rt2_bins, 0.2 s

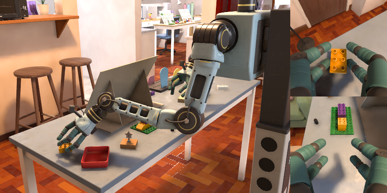R 394 -24 916, 1 78 -63, 100 -1 0, 44, tips 19 -30 131, 19 30 131, -19 30 132, -19 -29 131. L 504 558 844, 43 65 -63, 84 -55 1, 26, tips 19 21 131, 19 -21 131, -19 -22 132, -19 22 132. Base. Camera -325 1104 1353, 60 -73 -33, -78 -63 -1

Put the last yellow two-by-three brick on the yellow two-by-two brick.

0 128 105 125 128 128 128 155 128 128 128 128 128 128 128 128 128 128 128 128 126 118 141 128 128 114 196 128 128 128 128 128 128 128 128 128 128 128 128 128 128 128
